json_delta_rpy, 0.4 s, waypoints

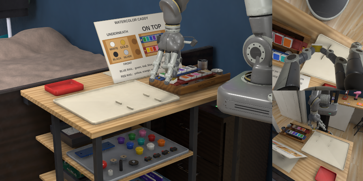R 459 -60 103, 0 0 -100, -11 99 0, 16, tips 0 -21 176, 30 113 167, 0 19 179, -30 119 162. Camera -444 1458 639, 55 -77 -33, -82 -58 -1

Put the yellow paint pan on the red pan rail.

{"arm": {"position": {"x": 5.4, "y": -26.4, "z": 4.9}, "rotation": {"roll": 0.0, "pitch": 0.0, "yaw": -31.3}, "grip": 0.00, "thumb": {"thumb_x": 0.0, "thumb_y": 3.8, "thumb_z": -1.6}, "index": {"index_x": 0.0, "index_y": 5.0, "index_z": -4.3}, "middle": {"middle_x": 0.0, "middle_y": -5.2, "middle_z": -1.9}, "ring": {"ring_x": 0.0, "ring_y": 0.2, "ring_z": -0.1}}}
